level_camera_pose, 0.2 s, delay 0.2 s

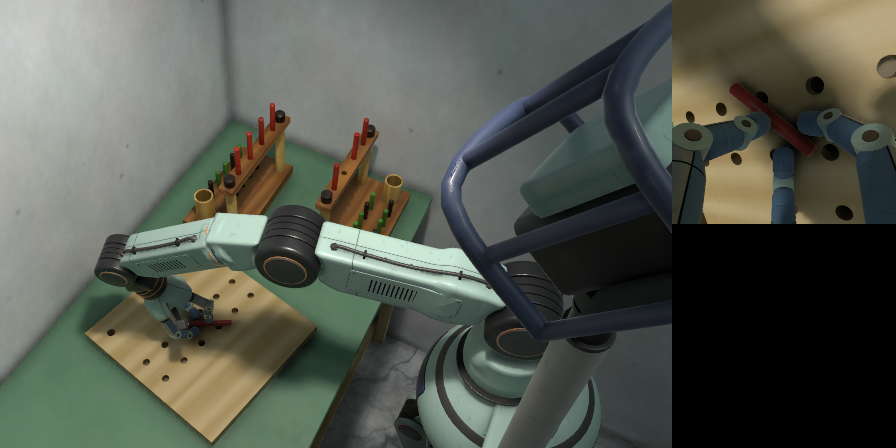R -204 1166 645, 46 89 3, -89 46 -6, 26, tips 0 -21 146, 18 10 146, -19 10 147. Camera 1207, 6 78 62, 100 -7 0
R449792411546589503411546494026t500500500i500500500m500500500

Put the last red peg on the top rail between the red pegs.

R449791411546589503411546494027i501500500
